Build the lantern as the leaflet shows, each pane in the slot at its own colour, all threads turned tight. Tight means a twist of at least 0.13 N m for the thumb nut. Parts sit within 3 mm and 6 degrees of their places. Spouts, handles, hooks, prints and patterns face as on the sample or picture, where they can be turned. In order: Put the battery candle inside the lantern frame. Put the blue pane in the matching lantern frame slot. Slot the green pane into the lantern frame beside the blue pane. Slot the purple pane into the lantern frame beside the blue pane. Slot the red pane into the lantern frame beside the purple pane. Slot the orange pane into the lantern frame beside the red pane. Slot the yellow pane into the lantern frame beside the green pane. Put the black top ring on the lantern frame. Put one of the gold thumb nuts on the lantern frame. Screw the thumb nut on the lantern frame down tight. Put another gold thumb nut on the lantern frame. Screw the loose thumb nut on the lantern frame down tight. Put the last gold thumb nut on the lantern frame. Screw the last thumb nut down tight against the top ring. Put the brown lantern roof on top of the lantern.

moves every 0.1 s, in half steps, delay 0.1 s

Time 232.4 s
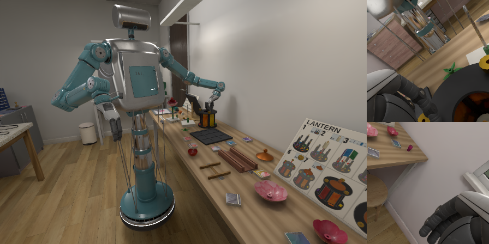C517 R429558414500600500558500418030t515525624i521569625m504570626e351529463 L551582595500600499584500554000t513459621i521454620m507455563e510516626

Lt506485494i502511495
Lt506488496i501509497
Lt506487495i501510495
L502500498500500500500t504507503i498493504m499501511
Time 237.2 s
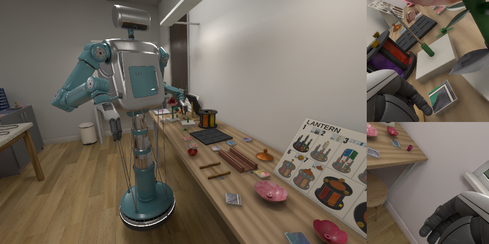C517 R429558414500600500558500418030t515525624i521569625m504570626e351529463 L497603664500600500449500586022t515479624i515427625m506457574e442527643

L498522500500498500500
L498544500500496500500
L500552498
L502546498
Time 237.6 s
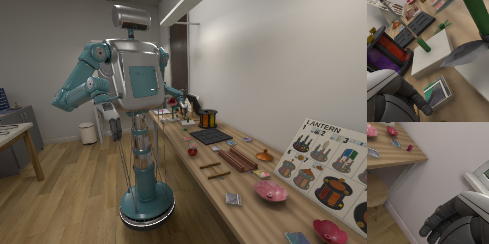C517 R429558414500600500558500418030t515525624i521569625m504570626e351529463 L496609664500600500447500585022t515479624i515427625m506457574e444528642

L500528500
hold
hold
hold
Lt500495500i500504500
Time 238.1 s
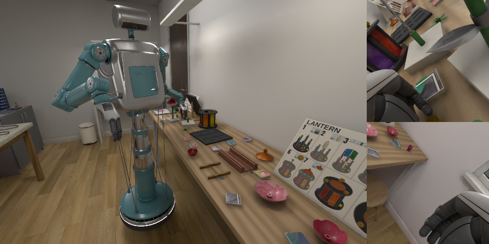C517 R429558414500600500558500418030t515525624i521569625m504570626e351529463 L496614664500600500447500585022t515479624i515427625m506457574e448530642

hold
Li500504500
Lt500496500i500504500
Lt500496500i500504500
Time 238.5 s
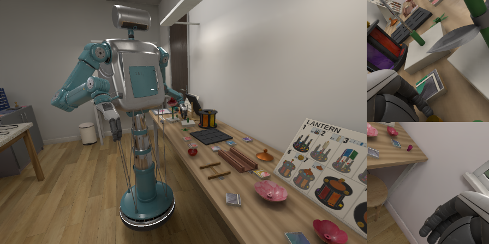C517 R429558414500600500558500418030t515525624i521569625m504570626e351529463 L496614664500600500447500585016t515474624i515431625m506457574e448530642

Lt500495500i500504500
Lt500495500i500504500
Lt500499500i500501500
Lt500495498i501505498m500500499
Lt501490497i502510497m500500497
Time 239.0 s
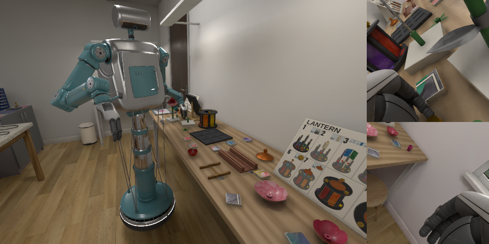C517 R429558414500600500558500418030t515525624i521569625m504570626e351529463 L496614664500600500447500585011t515471625i515434626m506457574e448530642

Lt501487496i502512496
Lm500500497
Lm500500497
Li501511497m500500497
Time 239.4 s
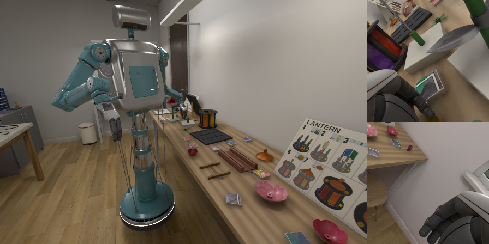C517 R429558414500600500558500418030t515525624i521569625m504570626e351529463 L496614664500600500447500585008t515469624i516435625m506457571e448530642

Lm500500497
Lt502491497i501509498m500500497
Lt501495499i500505499m500500497
L500496500t501496499i500504499m500500497
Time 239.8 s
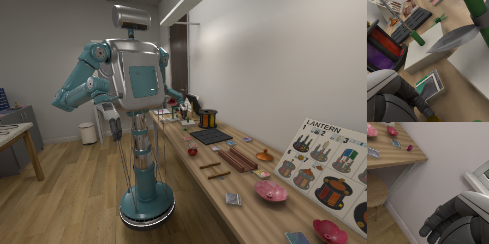C517 R429558414500600500558500418030t515525624i521569625m504570626e351529463 L496614664500600500447500585008t515469624i516435625m506456567e448530642

L500476500m500499498
L500448500
L500416500
L500390500t501495499i501506499
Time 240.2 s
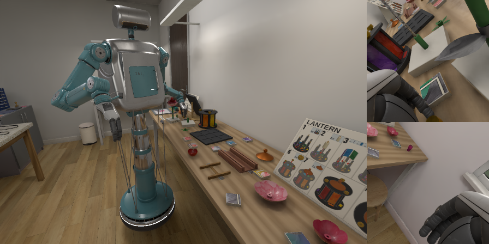C517 R429558414500600500558500418030t515525624i521569625m504570626e351529463 L497609664500600500447500585010t515470624i515435625m506456564e444528642

L500376500t501494499i501507499
L500374500t501492498i501508498m500500499
L500372500t501490498i501509498
L502374500498498500500t501489497i501510497
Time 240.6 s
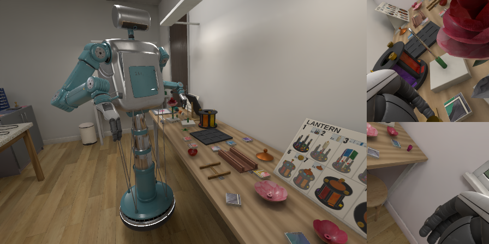C517 R429558414500600500558500418030t515525624i521569625m504570626e351529463 L497588664500600501447499585010t515470624i515435625m506456564e433521645

L511374494498492500500t502488497i502511497m500499499
L524378484500486498500
L545392468500474498500t502487496i502512496e503496504
L566412455498460500500e523524492
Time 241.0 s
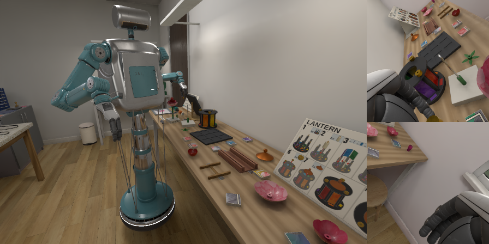C517 R429558414500600500558500418030t515525624i521569625m504570626e351529463 L499558662500600501443499582009t515469624i516435625m506455563e427513649

L582438444498450500500e533534489
L589464439500444500500e535532490
L591484436500442500500
L591494434498442498500
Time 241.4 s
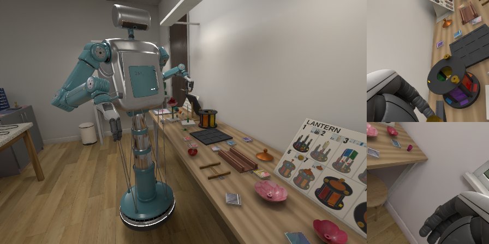C517 R429558414500600500558500418030t515525624i521569625m504570626e351529463 L514544652499600501419499559009t516469624i516435625m506455563e433518648

L591498434498442498500
L593500434500442498500e575538486
L593500436500442498500e590538481
L593502436500442498500e599534476
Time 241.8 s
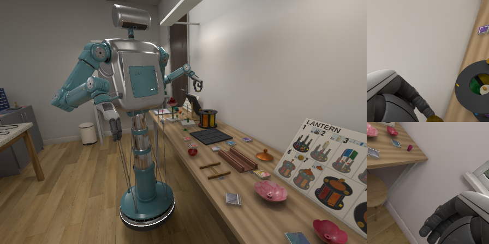C517 R429558414500600500558500418030t515525624i521569625m504570626e351529463 L533544638499600500402499521009t516469624i516435625m506455563e446525646

L591512436500440500500
L589528437500442500500
L582552442500448498500
L571578450500454498500
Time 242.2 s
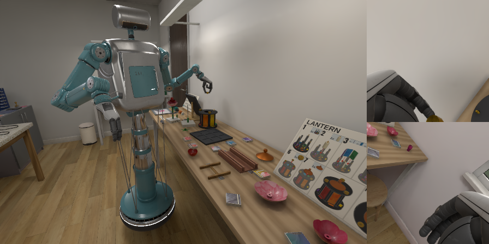C517 R429558414500600500558500418030t515525624i521569625m504570626e351529463 L552547624499600500402499480009t516469624i516435625m506455563e468531639

L549600466500468498500
L529608479502480500500
L511592492
L502566498
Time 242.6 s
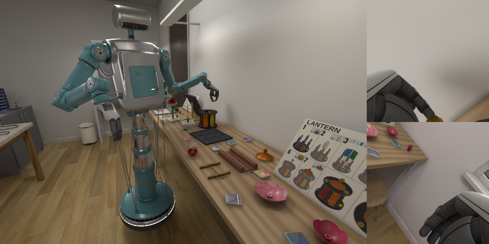C517 R429558414500600500558500418030t515525624i521569625m504570626e351529463 L564565616500600500410500456009t516469624i516435625m506455563e475537628

L496536503
Lt501492498i500508498
Lt501495499i500505499
Lm500501501
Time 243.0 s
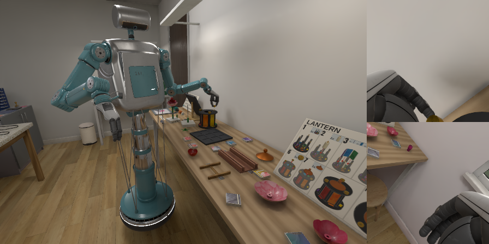C517 R429558414500600500558500418030t515525624i521569625m504570626e351529463 L564574616500600501411500455009t516469624i516435625m506455563e473539626

Lm500501502
L500502500
L500508498
L500512498498498500500
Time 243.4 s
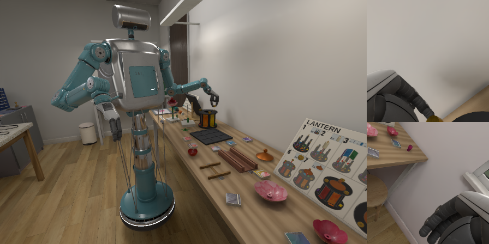C517 R429558414500600500558500418030t515525624i521569625m504570626e351529463 L564574616500600500411500455010t516470624i515435625m506456564e473539626

L500512498
L500510500
L498512500
L498512500500500498500
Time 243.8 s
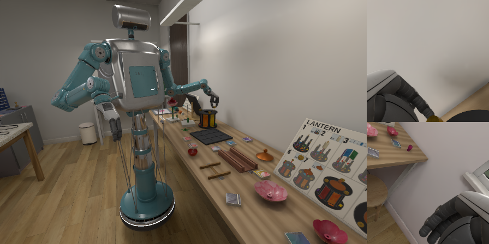C517 R429558414500600500558500418030t515525624i521569625m504570626e351529463 L564576616500600500411500454010t516470624i515435625m506456564e473539625

L500510500
L500508500
L500510500
L500510500
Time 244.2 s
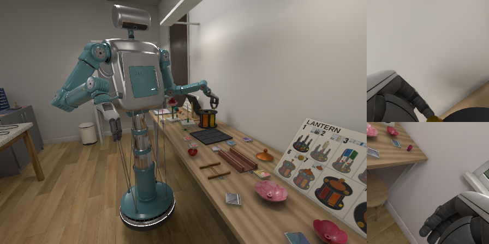C517 R429558414500600500558500418030t515525624i521569625m504570626e351529463 L564578616500600499411500454010t516470624i515435625m506456564e472540624

L500510500
L500508500
hold
Li501507499m500500501
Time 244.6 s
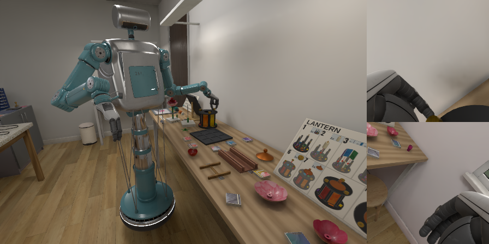C517 R429558414500600500558500418030t515525624i521569625m504570626e351529463 L564580616501600500411500454009t516469624i515435625m506456564e471540624

Lt500493498i501508498m500499500
Lt500492498i501510498
Li501509498m500500499
Lt500497499i500503499
Lt500501500i500499500m500501501
Lt500502500i500499500
Lt500502500i500498500
Lt500503500i500498500
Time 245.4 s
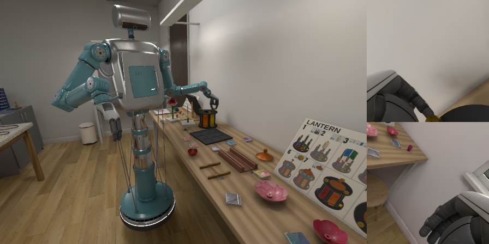C517 R429558414500600500558500418030t515525624i521569625m504570626e351529463 L564581616500600499411500454011t516471624i515433625m507456565e471540624

Lt500502500
Lt500502500m500500501
L500500500t500502500m500500505
Lm500500506
Li500501500m500500502
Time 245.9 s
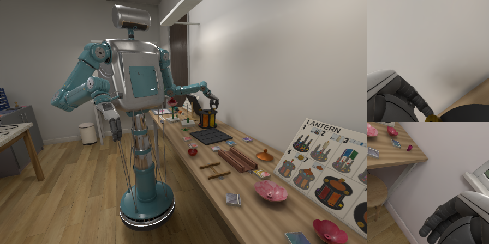C517 R429558414500600500558500418030t515525624i521569625m504570626e351529463 L564581616500600499411500454015t515473624i515431625m507456567e471540624

Li500501500m500500502
Lm500500502
hold
L500500498m500500502
L499498492m500500502
L497498484m500500502
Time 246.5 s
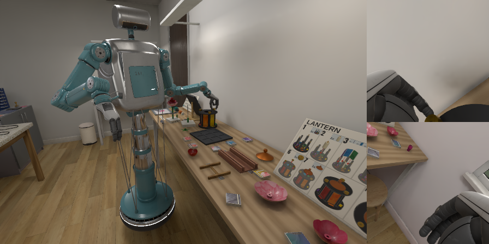C517 R429558414500600500558500418030t515525624i521569625m504570626e351529463 L564581616500600499411500454015t515474624i515432625m507457572e471540624

L496498476500500502500e503500495
L505500481
L531500503
L540500520
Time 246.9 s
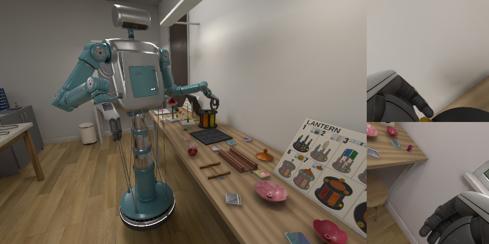C517 R429558414500600500558500418030t515525624i521569625m504570626e351529463 L565581612500600500411500454015t515474624i515431626m507457574e472540623

L515498520
L486500514
L477500518
L482500525t497499500
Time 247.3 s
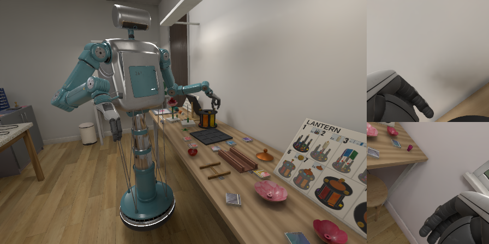C517 R429558414500600500558500418030t515525624i521569625m504570626e351529463 L567580615500600500411499454016t517475624i515432625m507457574e475539624

L493502530t497499500
L491500522t497498500
L469500497
L460500480
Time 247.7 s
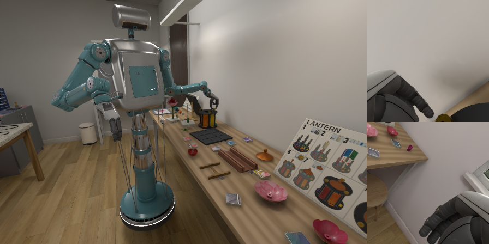C517 R429558414500600500558500418030t515525624i521569625m504570626e351529463 L564580620500600500411500454016t514475625i515432625m507457574e472538626

L485500480t501500500
L514500486
L525502482
L518500475
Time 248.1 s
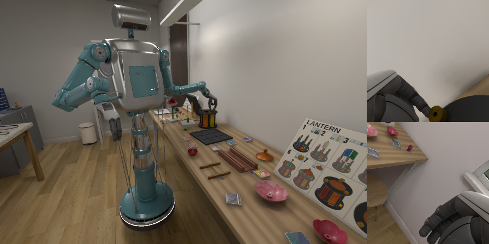C517 R429558414500600500558500418030t515525624i521569625m504570626e351529463 L562580617500600500411500454016t515475625i514430626m507457574e469540625

L505500469
L509500478i501503500
L531500501i501504499
L540500522
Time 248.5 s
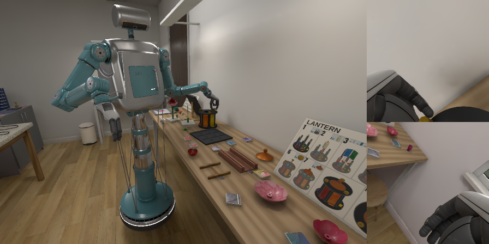C517 R429558414500600500558500418030t515525624i521569625m504570626e351529463 L565581612500600500411499454016t515475625i515432626m507457574e472540622

L515500520i500500499
L486500512i499499500
L476500516
L484500525i500499501e481494521
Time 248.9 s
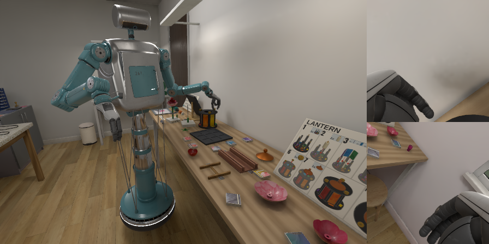C517 R429558414500600500558500418030t515525624i521569625m504570626e351529463 L567581615500600500411499454016t517476625i515432625m507457574e475539623

L495500531t498498499
L493500521
L469500497t499497499
L460500478
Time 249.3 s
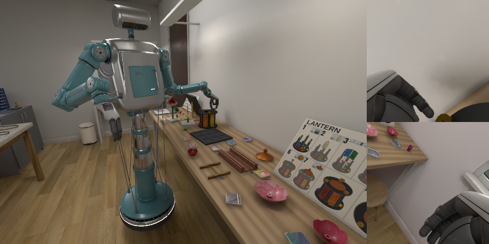C517 R429558414500600500558500418030t515525624i521569625m504570626e351529463 L565581620500600500411500454017t515476624i515431626m507457574e472538627

L485500480
L514500486t501500501
L523500482
L518500475i500503499
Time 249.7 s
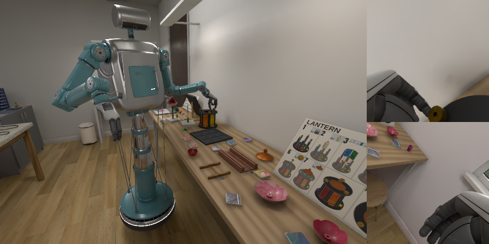C517 R429558414500600500558500418030t515525624i521569625m504570626e351529463 L562580617500600500411500454016t515474624i515430626m507457574e469539625

L507500468
L509500478
L531500503i501504499
L540500522
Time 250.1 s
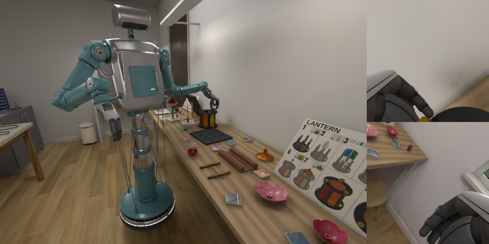C517 R429558414500600500558500418030t515525624i521569625m504570626e351529463 L565581612500600500411499454015t515474625i515432625m507457574e472540622

L515500520i500500501
L486500512i500499501
L476500516t498499499
L482500525
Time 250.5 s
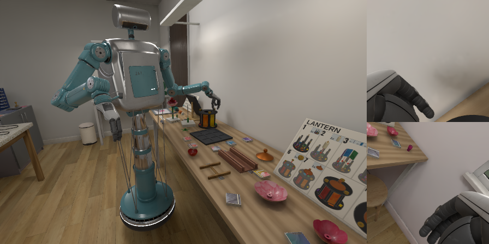C517 R429558414500600500558500418030t515525624i521569625m504570626e351529463 L567581615500600500411499454016t517475625i515432626m507457574e475539623

L495500531t497499499
L499500520t497498499
L493500497t498497499
L489500480
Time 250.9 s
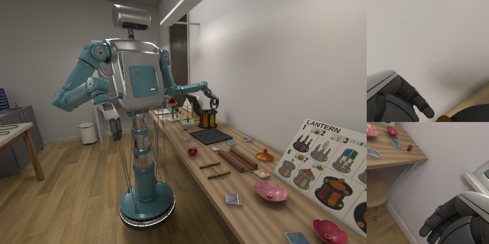C517 R429558414500600500558500418030t515525624i521569625m504570626e351529463 L565581620500600500411500454017t514476624i516432626m507457574e472539626

L491500483t501499500
hold
hold
L493502497
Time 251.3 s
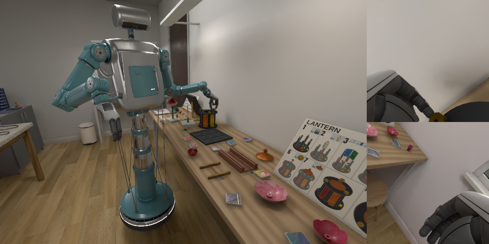C517 R429558414500600500558500418030t515525624i521569625m504570626e351529463 L564581617500600500411500454015t514474624i516432626m507457574e471539625

L489500494
L496500487
L507500479e511502494
L508502472i500502499e513502492
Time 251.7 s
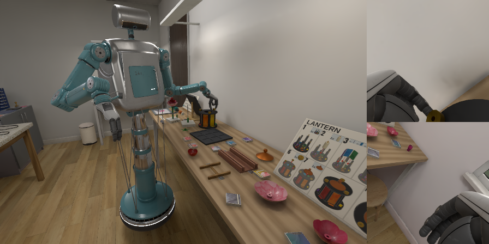C517 R429558414500600500558500418030t515525624i521569625m504570626e351529463 L562581616500600500411500454016t515474624i515430626m507457574e470540624

L506500473500500500500i500503499
L523500492
L541500518i500503499
L526500522i500501500
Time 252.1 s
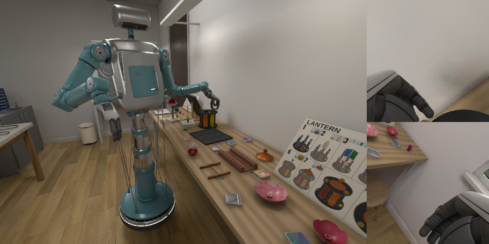C517 R429558414500600500558500418030t515525624i521569625m504570626e351529463 L566581613500600500411500454015t515474624i515432625m507457574e473540622

L494500515i500499500
L478500516
L478500524t498499500
L489500530
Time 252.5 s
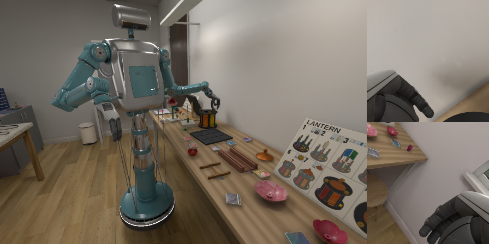C517 R429558414500600500558500418030t515525624i521569625m504570626e351529463 L566581616500600500411500454017t517476624i515431625m507457574e474539624

L497500529t498498500
L479500506
L457500483t499497500
L474500478t500499500
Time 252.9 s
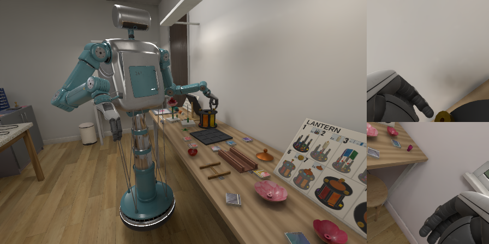C517 R429558414500600500558500418030t515525624i521569625m504570626e351529463 L562581619500600500411500454016t515475624i515431625m507457574e471539626

L506500485
L524502484t501501500i500502500
L522502476i500503500
L509500470
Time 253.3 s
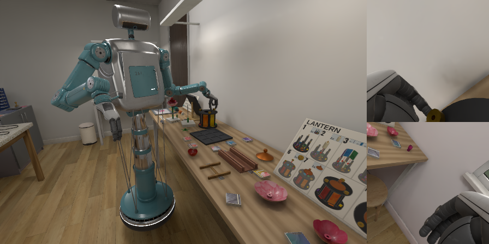C517 R429558414500600500558500418030t515525624i521569625m504570626e351529463 L562581617500600500411500454016t515474624i515429625m507457574e470540624

L504498473i501504500
L521500494
L542500520
L526500522i499500500
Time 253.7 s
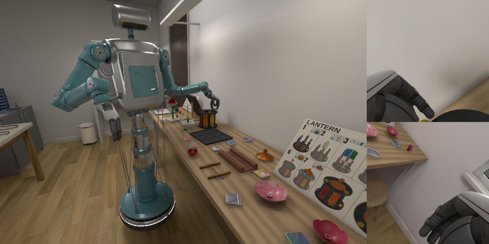C517 R429558414500600500558500418030t515525624i521569625m504570626e351529463 L566581613500600500411500454015t515475624i516433626m507457574e473540622

L494500515i500499500
L478500514i500499500
L479500522t498498500i500499500e479496522
L491500530
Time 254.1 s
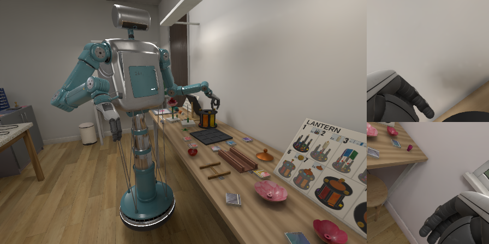C517 R429558414500600500558500418030t515525624i521569625m504570626e351529463 L566581616500600500411500454017t517476625i516432626m507457574e474540623

L497500529t497498500
L478500504t499497499
L458500480t499497499
L474500478t501499500
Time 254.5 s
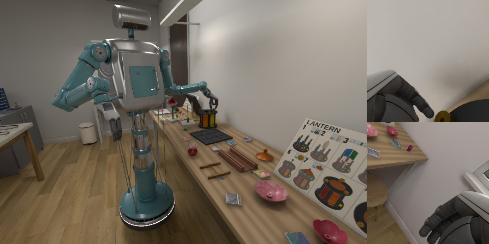C517 R429558414500600500558500418030t515525624i521569625m504570626e351529463 L562581619500600500411500454015t514474624i515432626m507457574e471539627

L506500487t501501500
L524502484
L522502476
L509500470i500503499
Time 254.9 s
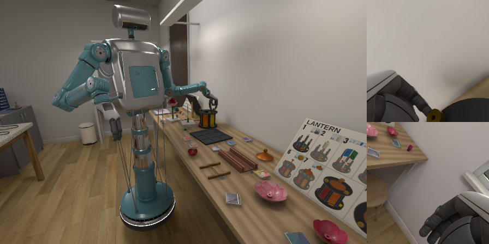C517 R429558414500600500558500418030t515525624i521569625m504570626e351529463 L563581616500600500411500454016t515474624i515430626m507457574e470540625

L504498473
L523500494i501504499
L541500518
L526500522i500500501
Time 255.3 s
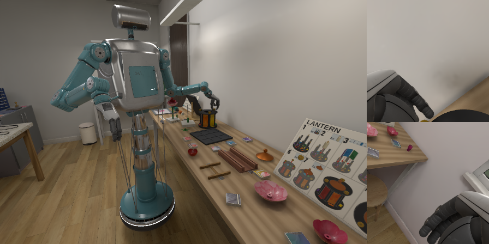C517 R429558414500600500558500418030t515525624i521569625m504570626e351529463 L567581613500600500411500454015t515474624i515433625m507457574e473540622

L492500515
L476500516
L479500522t498499500
L492500528i500500499
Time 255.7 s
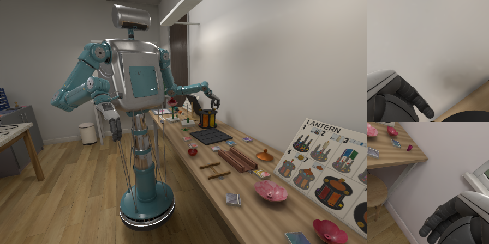C517 R429558414500600500558500418030t515525624i521569625m504570626e351529463 L566581616500600500411500454017t517476624i515432626m507457574e474540623

L500500526t497498500
L497500505
L489500484t499496499
L489500482
